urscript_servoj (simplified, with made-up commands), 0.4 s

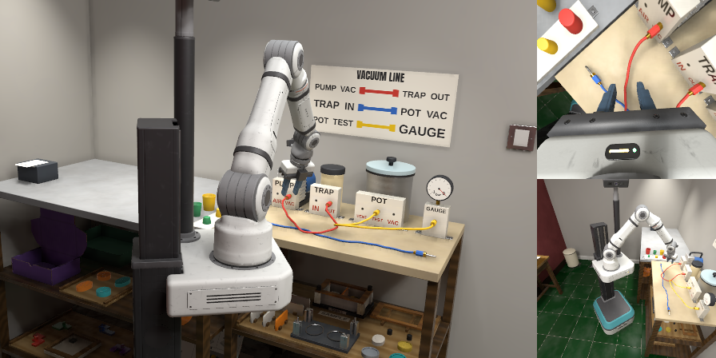R joints -58 33 106 34 31 -77, 310 521 115, -12 36 -93, 95 30 -1, 36. Torso joints 549. Base. Camera -163 -1274 636, 21 95 -25, 98 -20 4
servoj([-1.0106, 0.5708, 1.8519, 0.5949, 0.5428, -1.3483])
rq_move(171)
set_torso([0.549])
set_base([0.000, 0.000, 0.0000])

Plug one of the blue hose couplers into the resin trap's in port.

servoj([-1.0668, 0.6159, 1.8489, 0.6271, 0.6754, -1.7866])
set_base([0.000, 0.000, -0.0001])
